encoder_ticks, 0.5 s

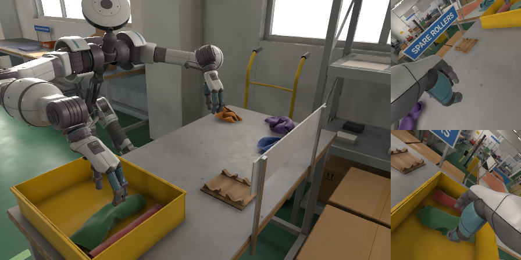R joints 122 61 -90 66 86 -54 6, 901 -591 955, -1 0 -100, 100 0 -1, 76, tips 21 9 153, 30 106 155, 6 106 154. L joints 110 38 -68 102 62 -76 36, 807 58 1003, 0 0 -100, -91 42 0, 30, tips 21 -33 153, 29 -83 155, 6 -83 155. Torso joints 370. Base. Camera 1516 -961 1465, -56 71 -42, 78 62 1
3439,2748,1024,2804,3031,1433,2117,76,21,9,153,30,106,155,6,106,154,3304,2483,1272,3209,2759,1183,2455,30,21,-33,153,29,-83,155,6,-83,155,370,0,0,2048

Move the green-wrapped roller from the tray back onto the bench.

3380,2741,1024,2793,3026,1496,2117,77,21,10,153,30,106,155,6,106,154,3304,2483,1272,3209,2760,1183,2455,30,21,-33,153,29,-83,155,6,-83,155,370,0,0,2048
